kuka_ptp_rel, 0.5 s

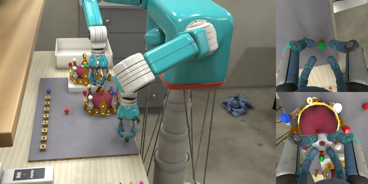R joints 94 34 -99 112 -91 64 -30, 350 -68 144, -2 1 -100, 58 -81 -1, 28, tips 0 -19 122, 22 0 122, 0 22 122, -22 0 122. L joints 74 52 -108 133 -123 63 -46, 265 206 53, 0 1 -100, -87 -50 0, 39, tips 0 26 123, 26 0 123, 0 -26 123, -26 0 123. Torso joints 476. Base. Camera 485 1355 819, -19 -87 -45, -98 19 5

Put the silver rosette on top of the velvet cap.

R: PTP_REL {A1 -1.57, A2 -1.38, A3 -0.65, A4 0.60, A5 -2.63, A6 -0.42, A7 2.46}
R: GRIP(13.2)
L: PTP_REL {A1 -0.61, A2 -0.45, A3 -0.25, A4 -0.70, A5 -0.59, A6 -0.25, A7 -0.01}
L: GRIP(39.0)
SET_torso({t1 5.0})
